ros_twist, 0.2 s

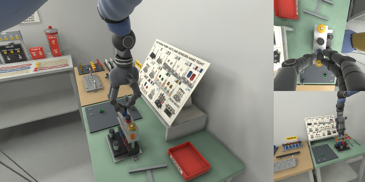R 596 -279 1046, -4 2 -100, -94 34 5, 13, tips 0 -19 177, 15 17 178, -15 15 178. Camera 284 -696 1435, 57 63 -53, 73 -68 -2

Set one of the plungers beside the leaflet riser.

twist: {linear: {x: 0.001, y: -0.002, z: 0.003}, angular: {x: 0.00, y: 0.00, z: 0.00}}
gripper: {position: 0.000}
thumb: {thumb_x: 0.000, thumb_y: 0.034, thumb_z: -0.009}
index: {index_x: 0.000, index_y: -0.023, index_z: -0.008}
middle: {middle_x: 0.000, middle_y: -0.003, middle_z: -0.008}
